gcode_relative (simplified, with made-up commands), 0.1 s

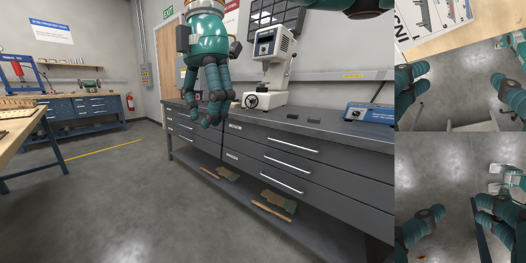R 382 -202 1019, 1 1 -100, -100 -1 -1, 33, tips 0 -26 146, 12 25 147, -12 25 147. L 221 499 1171, 0 -1 -100, -21 -98 1, 69, tips 0 44 146, 12 -42 147, -12 -43 147. Base. Head -35 20. Camera 186 -55 1079, 77 -54 -35, -57 -82 0

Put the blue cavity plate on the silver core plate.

T1 G91 G1 X0.0 Y0.0 Z0.0 A0.0 B0.0 C0.0 S34.2
T2 G91 G1 X0.0 Y0.0 Z0.0 A0.0 B0.0 C0.0 S70.1
M100 (base) -3.5 6.0 -0.8
